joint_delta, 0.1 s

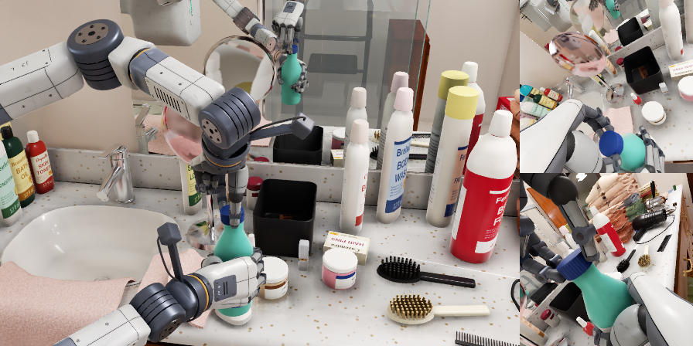R joints 51 -9 -71 54 -112 13 -128, 478 291 156, -20 91 -37, 98 22 0, 33, tips 16 25 122, 20 84 127, 4 63 125, -13 75 121, -28 81 109. L joints 112 32 -117 74 94 -110 145, 482 268 263, 1 -6 -100, 37 -93 5, 30, tips 16 -23 124, 24 -68 125, 6 -67 125, -10 -43 56, -22 -41 51. Torso joints 629. Camera 634 -405 716, -13 86 -49, 99 15 0

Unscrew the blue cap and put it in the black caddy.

R500501503503492503506485t503530491i500491500m500485493r500499500l501495501 L510496487499510505498485t501482495i498511498m500508497r500500500l501501501
